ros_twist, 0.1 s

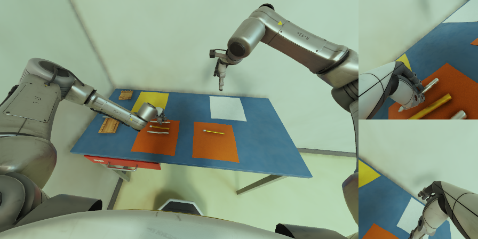R 670 -126 464, 0 0 -100, 100 0 0, 104, tips 9 -10 133, 25 112 135, 6 113 135, -11 113 131. L 626 183 160, -1 0 -100, -100 6 1, 7, tips 16 -37 134, 25 -60 135, 6 -60 135, -11 -58 131. Base. Head 6 50. Camera 134 8 792, 63 7 -77, 11 -99 0

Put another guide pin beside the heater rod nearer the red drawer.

right_twist: {linear: {x: 0.000, y: 0.000, z: 0.000}, angular: {x: 0.00, y: 0.00, z: 0.00}}
right_gripper: {position: 0.104}
right_thumb: {thumb_x: 0.000, thumb_y: 0.000, thumb_z: 0.000}
right_index: {index_x: 0.000, index_y: 0.000, index_z: 0.000}
right_middle: {middle_x: 0.000, middle_y: 0.000, middle_z: 0.000}
right_ring: {ring_x: 0.000, ring_y: 0.000, ring_z: 0.000}
left_twist: {linear: {x: -0.001, y: 0.003, z: -0.025}, angular: {x: 0.00, y: 0.00, z: 0.00}}
left_gripper: {position: 0.000}
left_thumb: {thumb_x: 0.000, thumb_y: 0.000, thumb_z: 0.000}
left_index: {index_x: 0.000, index_y: 0.000, index_z: 0.000}
left_middle: {middle_x: 0.003, middle_y: -0.010, middle_z: 0.010}
left_ring: {ring_x: 0.000, ring_y: 0.000, ring_z: 0.000}
cmd_vel: {linear: {x: 0.000, y: 0.000}, angular: {z: 0.00}}
head: {pan: 0.00, tilt: 0.00}
